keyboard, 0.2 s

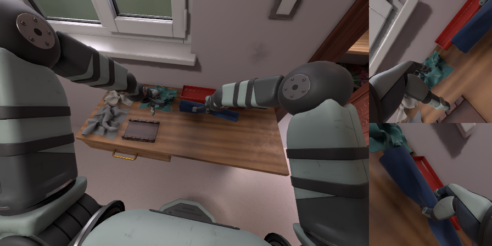R 115 549 458, -1 100 3, 4 -3 100, 12, tips 14 28 104, 17 54 105, 3 52 105, -11 50 103. L -136 508 454, 1 100 1, -17 1 -99, 81, tips 12 11 103, 18 -89 104, 4 -90 105, -11 -91 102. Base. Head 10 55. Camera 1410, 0 82 57, 100 0 0

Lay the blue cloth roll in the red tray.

R> x12 B 5 0 0.0
